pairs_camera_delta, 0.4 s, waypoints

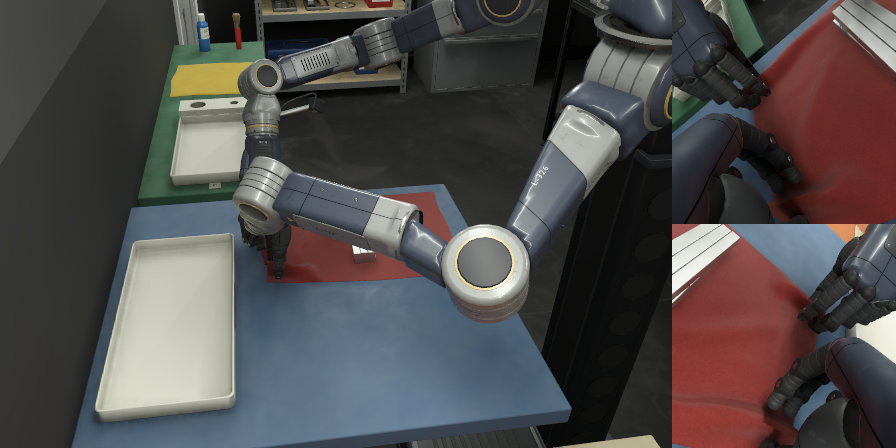R -114 -26 1133, 0 83 56, 8 56 -82, 23, tips 14 24 124, 23 62 125, 6 63 125, -10 40 66, -21 39 60. L -96 62 1004, 0 82 57, 16 56 -81, 25, tips 14 -23 124, 24 -63 125, 6 -63 125, -10 -40 66, -21 -39 59. Base. Camera 630, 0 -83 -56

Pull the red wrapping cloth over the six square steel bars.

R: position x=+4 y=+7 z=-2 rotation rx=-0.2 ry=+0.1 rz=-0.3 grip=-13 thumb thumb_x=+1 thumb_y=+8 thumb_z=+0 index index_x=+0 index_y=-6 index_z=+0 middle middle_x=+0 middle_y=-6 middle_z=+0 ring ring_x=+0 ring_y=+0 ring_z=+0 little little_x=+0 little_y=+0 little_z=+0 | L: position x=+2 y=-1 z=+7 rotation rx=+0.0 ry=+0.2 rz=-0.1 grip=-22 thumb thumb_x=+1 thumb_y=-7 thumb_z=+0 index index_x=+0 index_y=+6 index_z=+0 middle middle_x=+0 middle_y=+6 middle_z=+0 ring ring_x=+0 ring_y=-1 ring_z=+0 little little_x=+0 little_y=+0 little_z=+1
